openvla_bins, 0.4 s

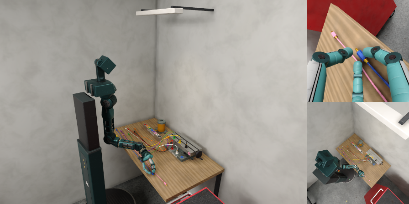R -10 541 1501, 38 85 -37, -35 50 79, 23, tips 0 -20 153, 17 10 153, -18 10 153. Base. Camera 1940, 2 -93 -37

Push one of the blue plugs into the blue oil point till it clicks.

129 135 129 128 128 128 40 128 128 128 128 128 128 128 128 128 128 128 128
